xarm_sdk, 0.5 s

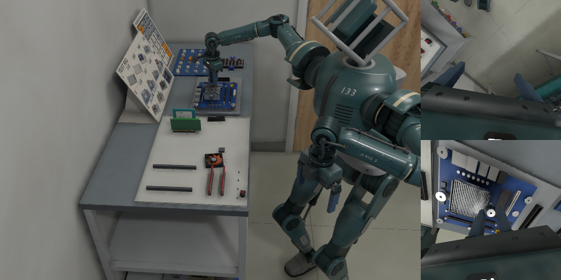R 195 -674 942, 0 0 -100, -3 -100 0, 26. L 413 262 1115, 0 0 -100, 0 100 0, 110. Base. Camera 1015 811 1916, -37 -70 -62, -87 50 -4
right.set_servo_cartesian([195.2, -674.4, 942.3, 179.8, 0.1, -1.8])
right.set_gripper_position(198)
left.set_servo_cartesian([413.2, 262.4, 1115.1, -180.0, 0.0, 180.0])
left.set_gripper_position(850)
base.move(0.0, 0.0, 0.0)

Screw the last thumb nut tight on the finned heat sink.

right.set_servo_cartesian([195.6, -674.3, 942.1, 179.8, 0.0, 67.7])
left.set_servo_cartesian([413.0, 262.4, 1114.6, -180.0, 0.0, 180.0])
base.move(0.1, 0.1, 0.0)
